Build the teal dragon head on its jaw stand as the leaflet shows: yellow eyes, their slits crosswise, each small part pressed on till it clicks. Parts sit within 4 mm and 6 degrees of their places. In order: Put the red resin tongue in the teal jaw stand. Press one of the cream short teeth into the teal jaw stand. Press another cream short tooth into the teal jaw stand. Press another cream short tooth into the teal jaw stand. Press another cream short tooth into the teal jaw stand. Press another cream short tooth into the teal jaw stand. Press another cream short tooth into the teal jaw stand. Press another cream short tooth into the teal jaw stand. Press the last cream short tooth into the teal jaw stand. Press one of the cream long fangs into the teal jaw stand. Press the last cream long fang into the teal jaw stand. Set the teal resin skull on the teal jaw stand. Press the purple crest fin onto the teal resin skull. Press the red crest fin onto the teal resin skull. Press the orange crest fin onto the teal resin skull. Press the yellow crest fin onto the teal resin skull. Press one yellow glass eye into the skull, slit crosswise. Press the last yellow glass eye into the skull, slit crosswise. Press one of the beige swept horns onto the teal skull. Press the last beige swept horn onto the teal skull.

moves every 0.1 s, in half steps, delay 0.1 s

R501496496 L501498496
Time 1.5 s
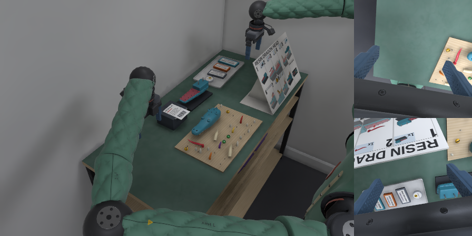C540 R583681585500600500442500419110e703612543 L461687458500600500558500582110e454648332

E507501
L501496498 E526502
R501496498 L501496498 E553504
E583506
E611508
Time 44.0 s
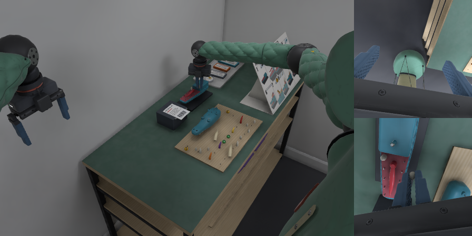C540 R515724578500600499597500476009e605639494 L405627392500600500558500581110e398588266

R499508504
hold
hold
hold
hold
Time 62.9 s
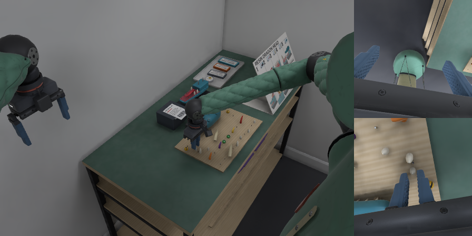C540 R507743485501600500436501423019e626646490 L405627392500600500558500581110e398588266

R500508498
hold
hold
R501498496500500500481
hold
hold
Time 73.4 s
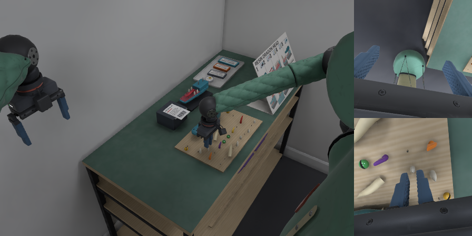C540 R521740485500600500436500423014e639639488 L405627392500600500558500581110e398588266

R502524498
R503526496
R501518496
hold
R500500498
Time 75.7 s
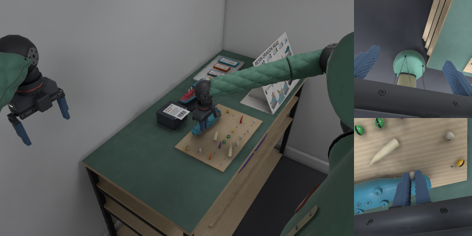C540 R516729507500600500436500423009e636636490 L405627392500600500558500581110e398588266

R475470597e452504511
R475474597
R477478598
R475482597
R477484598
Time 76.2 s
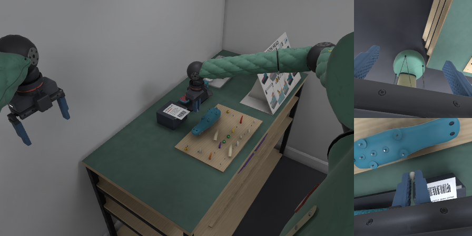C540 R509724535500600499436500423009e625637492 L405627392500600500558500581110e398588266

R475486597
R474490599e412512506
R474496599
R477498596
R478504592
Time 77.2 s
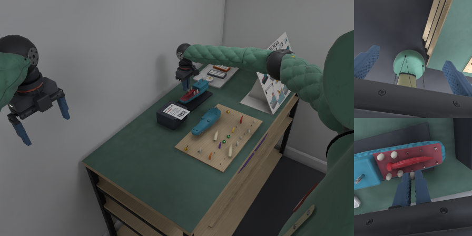C540 R498726577500600500436500423009e591642492 L405627392500600500558500581110e398587266

hold
hold
R500508498
R500518498
R500516498
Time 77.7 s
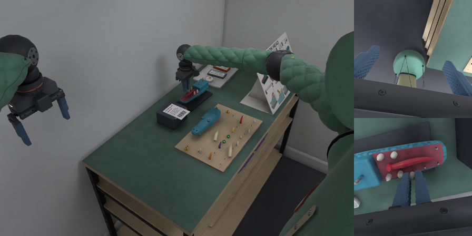C540 R498729577500600500436500423009e590644492 L405627392500600500558500581110e398588266

R501506496500500498500
R501500496
R501500496500500500500
R501502496
R501502496
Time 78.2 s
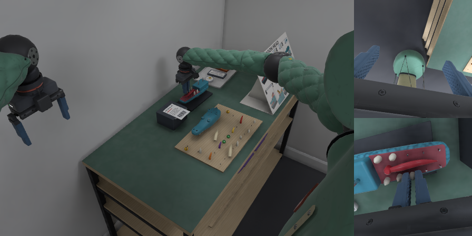C540 R499731577501600500436500423009e589644492 L405627392500600500558500581110e398587266

R501500496
hold
hold
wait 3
R501492496
hold
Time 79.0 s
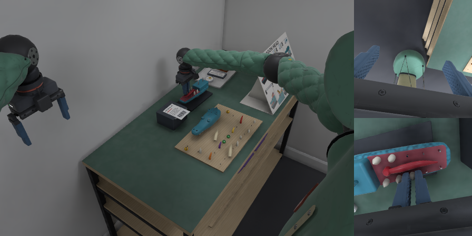C540 R498732577501600500436500423009e589645492 L405627392500600500558500581110e398588266

hold
hold
R501502496
R501510496
R501512496
R501516496
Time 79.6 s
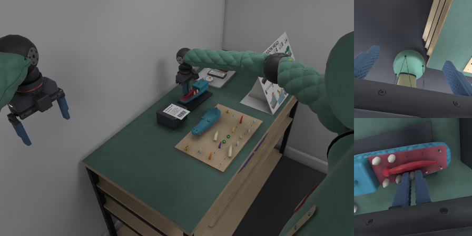C540 R498732577501600500436500423009e588645491 L405627392500600500558500581110e398587266

hold
hold
R501510496
R501504496
R501498496
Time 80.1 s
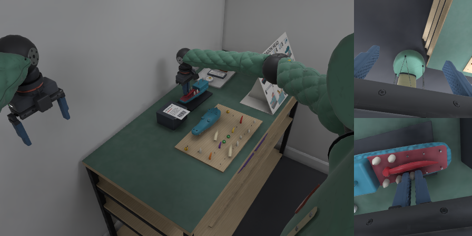C540 R499733577501600500436500423009e587646491 L405627392500600500558500581110e398588267

R501494496
R501492494
hold
hold
R501492496500500500510
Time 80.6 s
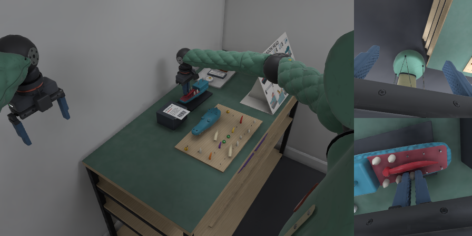C540 R499733577501600500436501423009e589645491 L405627392500600500558500581110e398588266

R501492496500500500505
hold
hold
R503492496e466500495
R510472489
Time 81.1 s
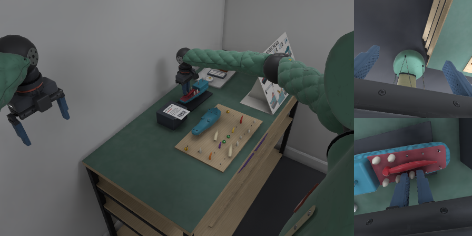C540 R498732577501600500437501423014e589644492 L405627392500600500558500581110e398587266

R519450481500502500500
R547452457
R571466436500504502500
R582482430500506502500e597486501
R582490426498506500500e590484496
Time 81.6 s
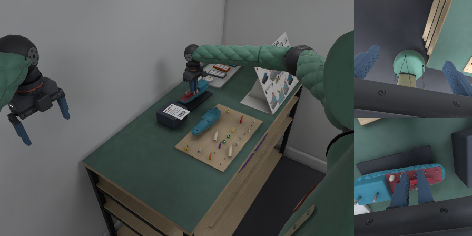C540 R512723565501600501434501425014e615638493 L406627392500600500558500581110e398587266

R582496426498506500500e586486491
R582502428498506500500e581488488
R584504426498506500500e579482486
R583506424498506502500
R582508428498506502500
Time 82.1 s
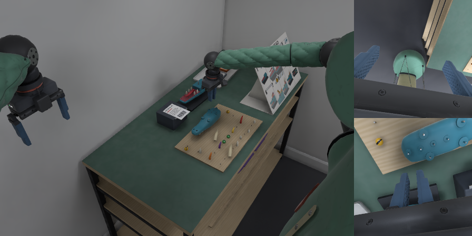C540 R535724545500600500430500429014e643630489 L405627392500600500558500581110e398588266

R582510428500506500500
R582514426500506500500
R580518428498506500500
R582520430498506500500
R582524430
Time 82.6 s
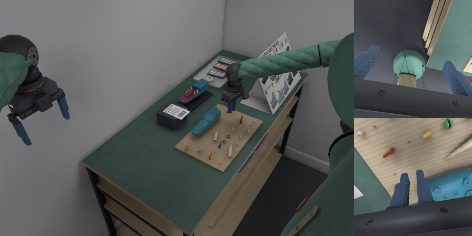C540 R557729526500600500426501433014e665621481 L405627392500600500558500581110e398588266

R580530431500504500500
R571534436500506500500
R552536451
R531534470
R514520486
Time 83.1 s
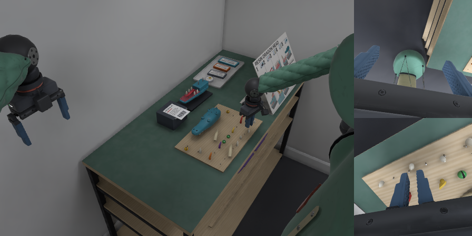C540 R573739511500600501424501435014e674615476 L405627392500600500558500581110e398588266

hold
hold
R501494496
R501496496500500500505
R500510498
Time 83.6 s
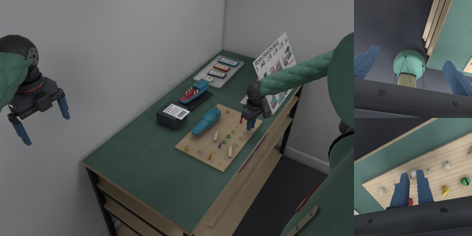C540 R574740511500600500424500435014e674614476 L405627392500600500558500581110e398588266

R500522498
R500524498
R502520498
R502508498
hold
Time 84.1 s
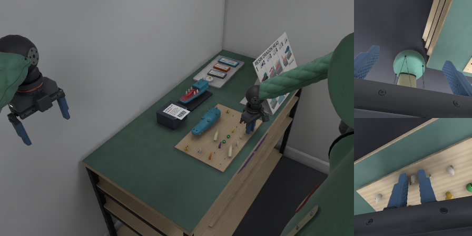C540 R574746511500600500424500435019e672617477 L405627392500600500558500581110e398588266

hold
hold
R500498498
hold
R500498498
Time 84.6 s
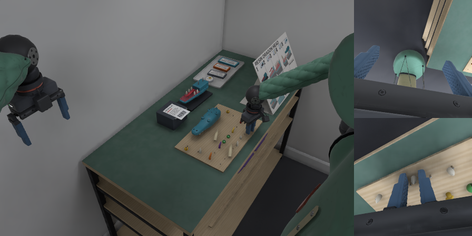C540 R574745511500600500424500435019e672617477 L405627392500600500558500581110e398588266

R500500500
hold
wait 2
R500496498500500500481
hold
hold
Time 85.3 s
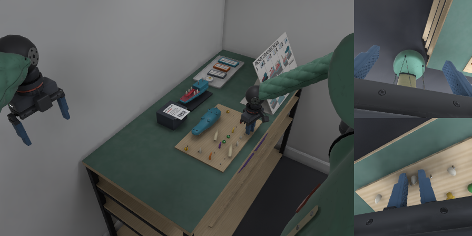C540 R574746512500600500424500435017e672618477 L405627392500600500558500581110e398588266

hold
R498488498
R494468501
R484450514
R463442531
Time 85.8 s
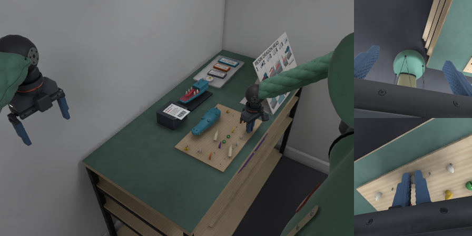C540 R573742512500600500424500435009e673616477 L405627392500600500558500581110e398588266

R444444546
R432450556
R432460558e443534527
R428464560e430534532
R426468561
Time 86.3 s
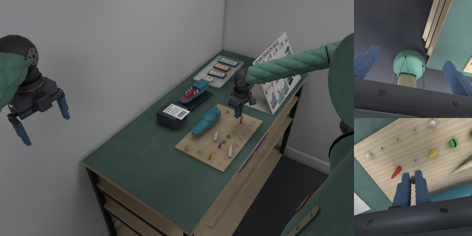C540 R556729527500600500424500435009e662622483 L405627392500600500558500581110e398588266

R426474561
R428478562
R428482562
R428484560
R428486562
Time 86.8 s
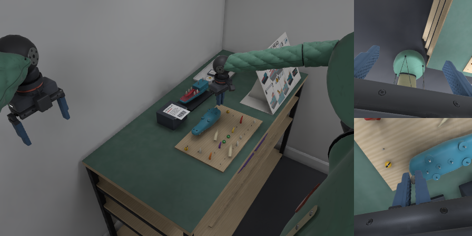C540 R536724545500600499424500435009e642631489 L405627392500600500558500581110e398588266

R425490563e389536521
R426494561e384532518
R426496561e380530514
R430504558
R437510551
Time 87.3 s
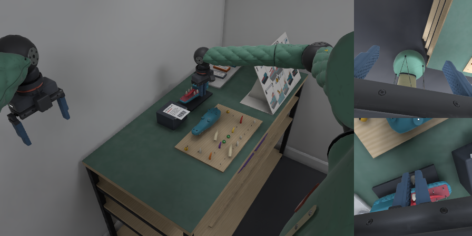C540 R515723563500600499424500435009e615638493 L405627392500600500558500581110e398588266

R456514538
R474514522
R491508509
hold
hold
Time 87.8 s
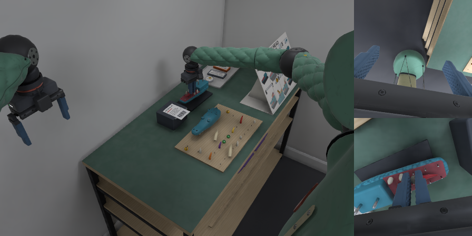C540 R506727570500600500424500435009e604642493 L405627392500600500558500581110e398588266

hold
R501496496
hold
R500504498
R500514498
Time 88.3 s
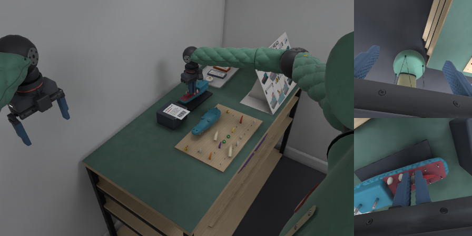C540 R506727570500600500424500435009e604642493 L405627392500600500558500581110e398588266

R500514498
R502506498
R500502498
R501502496
R501502496
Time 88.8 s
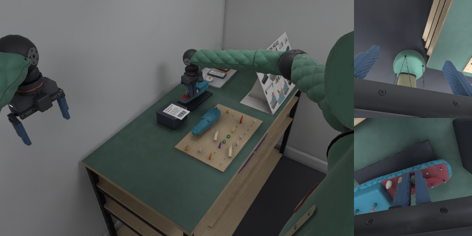C540 R506731571500600500424500435009e603643493 L405627392500600500558500581110e398588266

R500504498
hold
hold
hold
R501502496
R501510496
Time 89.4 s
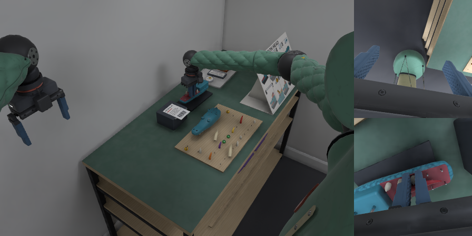C540 R506732570500600500424500435009e602644492 L405627392500600500558500581110e398588266

R501514496
R500518498
R500518498
hold
R500512498
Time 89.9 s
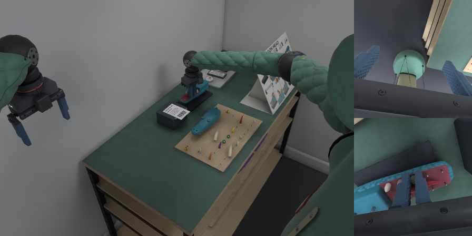C540 R506733570500600500424500435009e601645492 L405627392500600500558500581110e398588267

R501504496
R501498496
R501494496
R501492496500500500500
hold
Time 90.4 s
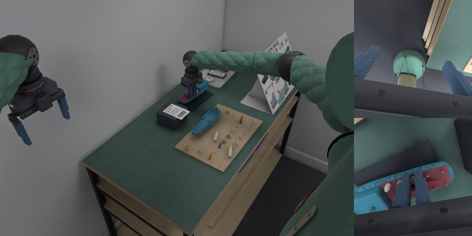C540 R506733571501600500424500435009e602645492 L405627393500600500558500581110e398588266

hold
hold
R501492496500500500510
R501492496500500500505
hold
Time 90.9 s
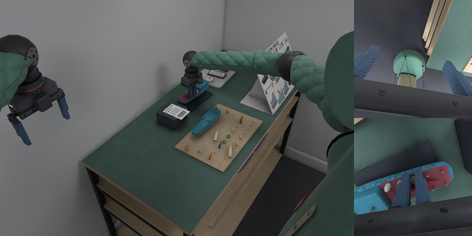C540 R506733570501600500424500435019e602644492 L405627392500600500558500581110e398588266

R500496498
R500494498
R505472493e484492501
R513452482500502500500
R533452459500508500500
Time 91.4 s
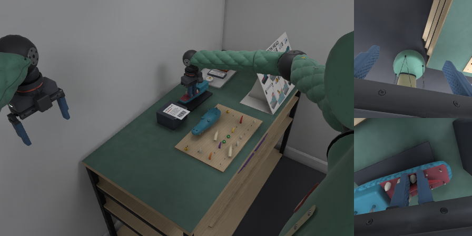C540 R507729570501600500424500435014e606641493 L405627392500600500558500581110e398587266

R553466435500512500500
R562478425500514500500
R561488422500516500500e572482493
R561498420498516500500
R561500421498518502500
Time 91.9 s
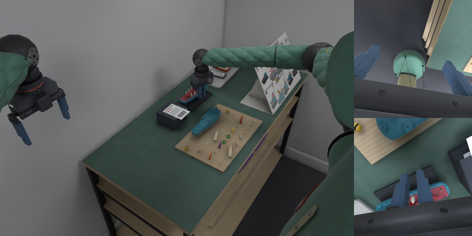C540 R521723552501600501416501445014e632634491 L405627392500600500558500581110e398588266

R561504421500518502500
R563506421498518500500
R563510423498520500500
R563512421500520500500
R561514422500518500500
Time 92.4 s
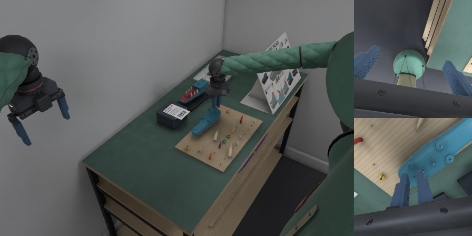C540 R536725532500600500409500459014e649629487 L405627392500600500558500581110e398588266

R563518421498518500500
R560522424498518500500
R558526424500516500500
R558530426500514500500
R553534433498512500500
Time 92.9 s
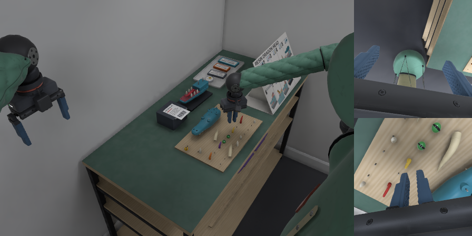C540 R554732510500600501403501476014e667621480 L405627392500600500558500581110e398588266

R536534453498508502500
R520530473500506500500
R508516487
hold
hold
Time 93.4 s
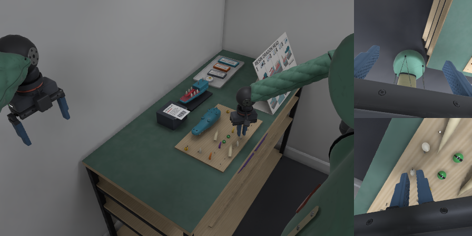C540 R561740501500600500402500482014e669620479 L405627392500600500558500581110e398588266

R501496496
hold
hold
hold
R500494498
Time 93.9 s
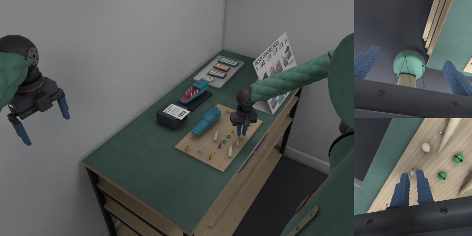C540 R561740501500600500402500482014e669620479 L405627392500600500558500581110e398588266

hold
hold
hold
R503510496500500500505
R502524498
R500526498
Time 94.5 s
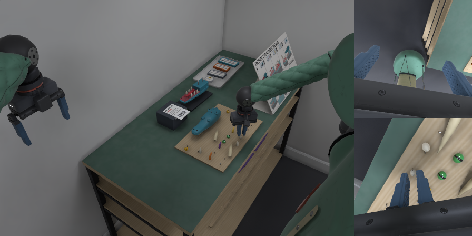C540 R562742501500600500402500482014e668621479 L405627392500600500558500581110e398588266

R502520498
R502510498
hold
hold
hold
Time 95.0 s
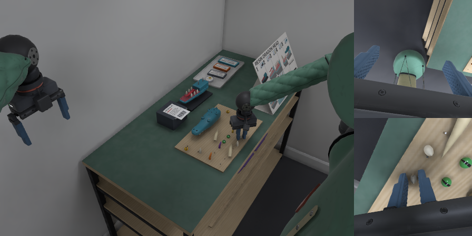C540 R562746501501600500402501482019e667623480 L405627392500600500558500581110e398588266

hold
hold
R500496498500500500481
hold
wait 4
R498484500
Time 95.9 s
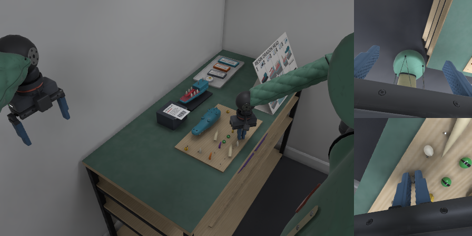C540 R562746501501600500402500482009e667623480 L405627392500600500558500581110e398588266

R495464503500498500500
R483448518500494500500
R464440539502492500500
R449444553500488500500e458516520
R442452562500486500500
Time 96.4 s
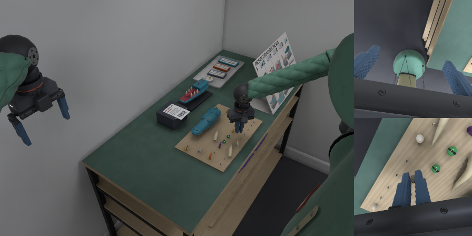C540 R556735507500600500403500477009e665622481 L405627392500600500558500581110e398588266

R437462565502484500500
R439470565500484500500
R437470567500482500500
R435474567502482500500
R435476567502482500500
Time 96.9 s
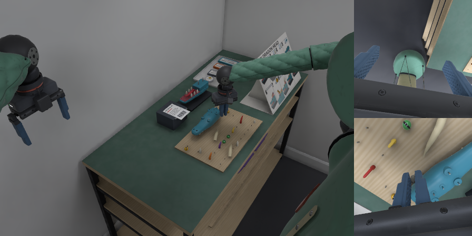C540 R538726526500600499408500462009e650629487 L405627392500600500558500581110e398588266

R435480567502482500500e413530523
R435484569502482500500e407528522
R435488569502482500500e400530521
R435492569502482500500
R435494569502484500500
